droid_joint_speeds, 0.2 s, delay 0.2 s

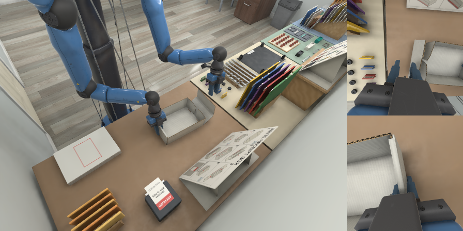R joints -30 -9 105 -14 -83 51, 405 -91 23, 31 -11 -95, -35 -94 -1, 14. L joints 8 12 107 10 -107 -26, 526 246 158, 20 -13 -97, -37 -93 5, 30. Torso joints 720. Base. Camera 735 -501 914, -31 50 -81, 80 60 7

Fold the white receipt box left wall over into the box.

[0.00, 0.01, -0.01, 0.00, 0.00, 0.00, 0.89, 0.00, 0.00, -0.01, 0.00, 0.00, 0.00, 0.68, 0.000, 0.000, 0.000, 0.00]
